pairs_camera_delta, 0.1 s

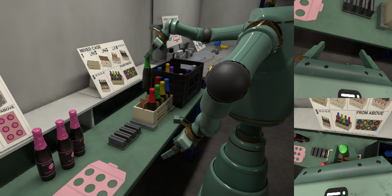R 1 -247 1132, -64 66 40, 15 -40 90, 30. L 100 208 819, -56 56 61, 49 -36 79, 110. Base. Camera 610, 1 -91 -41

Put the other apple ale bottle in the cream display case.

R: position x=+1 y=-1 z=-1 rotation rx=+0.0 ry=-0.2 rz=+0.4 grip=-6 | L: position x=+0 y=+0 z=+0
